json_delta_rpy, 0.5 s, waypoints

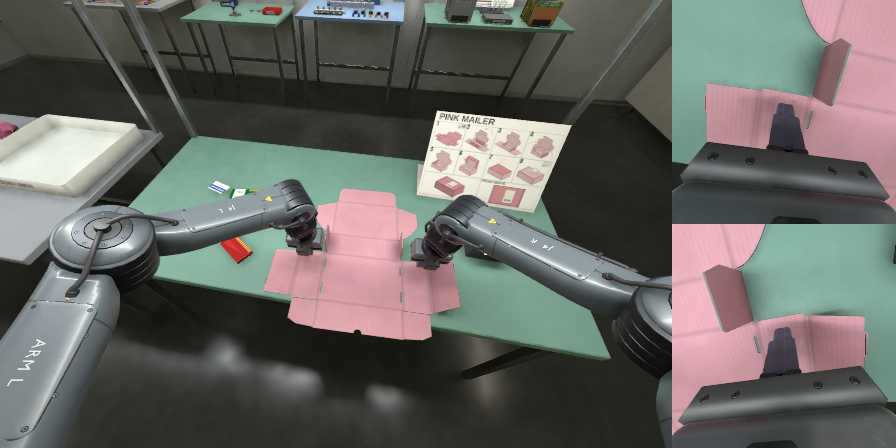R 639 -187 52, 23 0 -97, 1 -100 0, 0. L 636 146 52, 23 0 -97, 1 -100 0, 0. Base. Head 8 52. Camera 235 10 711, 61 8 -79, 14 -99 0

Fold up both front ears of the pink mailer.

{"right": {"position": {"x": -148.2, "y": -36.9, "z": -9.1}, "rotation": {"roll": -0.1, "pitch": 2.8, "yaw": 0.1}}, "left": {"position": {"x": -147.4, "y": 34.0, "z": -8.9}, "rotation": {"roll": -0.1, "pitch": 2.9, "yaw": -0.1}}, "base": {"forward": -0.1, "left": 0.1, "turn_left": 0.0}}
